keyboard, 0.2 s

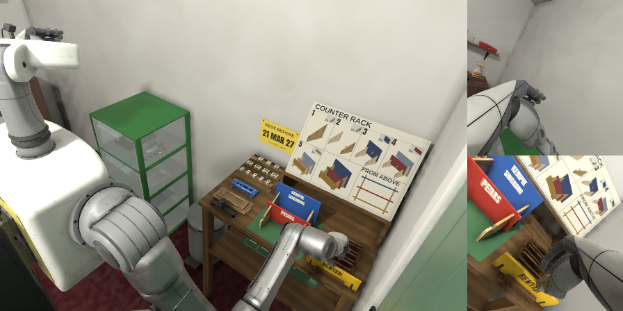R 378 857 587, 31 95 -7, 59 -14 79, 17, tips 16 34 134, 26 67 135, 6 67 135, -11 43 71. L -559 350 1043, 75 35 57, 52 23 -82, 104, tips 9 10 133, 25 -112 135, 6 -113 135, -11 -113 131. Base. Camera 947, 3 61 80, 100 -5 0

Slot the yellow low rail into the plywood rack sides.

R> d3 f1 s4 x1
